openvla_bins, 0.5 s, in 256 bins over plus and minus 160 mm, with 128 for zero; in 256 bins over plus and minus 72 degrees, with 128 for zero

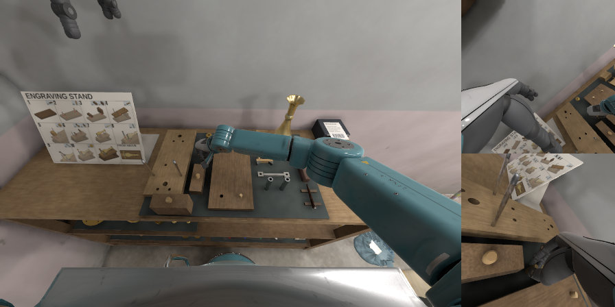R -104 26 656, 0 61 79, -70 -57 44, 4, tips 15 36 124, 24 54 126, 7 56 125. L -217 -217 245, 0 61 79, 0 79 -61, 96, tips 15 12 123, 21 -106 124, 4 -106 125. Base. Head 0 52. Camera 580, 0 -61 -79

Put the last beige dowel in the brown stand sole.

151 148 69 130 127 129 0 128 128 128 128 128 128 128 128 128 128 128 128 128 128 128 255 128 128 128 128 128 128 128 128 128 128 128 128 128 128
